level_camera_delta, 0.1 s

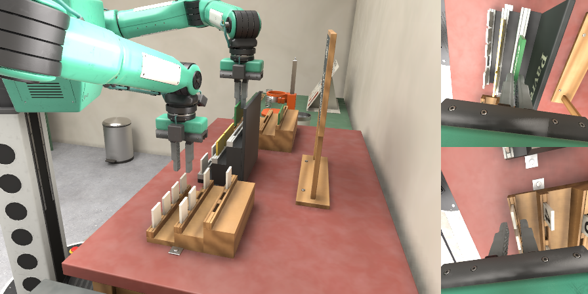R -85 331 747, 0 100 0, 96 0 -27, 20. L 60 221 937, 0 100 4, 96 1 -27, 4. Base. Camera 1223, 1 35 94, 100 -2 0

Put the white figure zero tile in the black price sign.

R500500501 L499513493500500500496 B500500500
